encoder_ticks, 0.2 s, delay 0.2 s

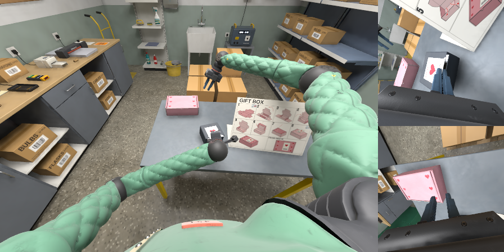R joints 85 47 -92 73 -68 75 -147, 924 -342 172, -5 42 -90, -21 -89 -41, 24. L joints 36 6 -77 119 -8 -88 -16, 538 -279 97, 71 -38 -59, -64 -2 -77, 0. Torso joints 719. Base. Head -13 47. Camera 142 -24 677, 66 -15 -74, -23 -97 0
3010,2584,1003,2884,1276,2903,381,24,2453,2121,1171,3406,1959,1052,1869,0,719,0,0,2048,1896,2583

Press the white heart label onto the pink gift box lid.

3009,2584,1003,2883,1276,2903,381,24,2484,2106,1196,3424,1998,1015,1855,0,720,0,0,2048,1896,2583
